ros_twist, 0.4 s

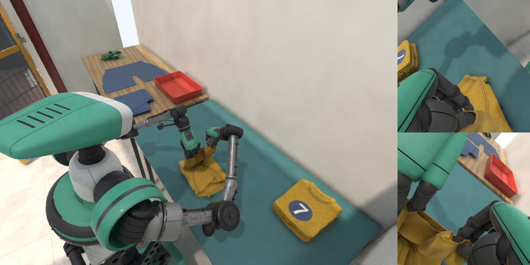R 540 -28 965, 2 13 -99, 18 97 13, 0, tips 13 46 122, 22 54 126, 3 55 125, -12 48 121, -28 50 109. L 407 0 968, 1 13 -99, 16 98 13, 0, tips 15 -41 125, 21 -54 126, 5 -48 123, -13 -47 121, -28 -49 110. Base. Camera -8 -547 1717, 50 56 -66, 73 -68 -2

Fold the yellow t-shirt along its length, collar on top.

right_twist: {linear: {x: -0.018, y: -0.078, z: -0.058}, angular: {x: 0.28, y: -0.06, z: -0.01}}
right_gripper: {position: 0.000}
right_thumb: {thumb_x: 0.000, thumb_y: 0.000, thumb_z: 0.000}
right_index: {index_x: 0.000, index_y: 0.000, index_z: 0.000}
right_middle: {middle_x: 0.000, middle_y: 0.000, middle_z: 0.000}
right_ring: {ring_x: 0.000, ring_y: 0.000, ring_z: 0.000}
right_little: {little_x: 0.000, little_y: 0.000, little_z: 0.000}
left_twist: {linear: {x: -0.019, y: -0.078, z: -0.060}, angular: {x: 0.27, y: -0.06, z: 0.00}}
left_gripper: {position: 0.000}
left_thumb: {thumb_x: 0.000, thumb_y: 0.000, thumb_z: 0.000}
left_index: {index_x: 0.000, index_y: 0.000, index_z: 0.000}
left_middle: {middle_x: 0.000, middle_y: 0.000, middle_z: 0.000}
left_ring: {ring_x: 0.000, ring_y: 0.000, ring_z: 0.000}
left_little: {little_x: 0.000, little_y: 0.000, little_z: 0.000}
cmd_vel: {linear: {x: 0.000, y: 0.000}, angular: {z: 0.000}}
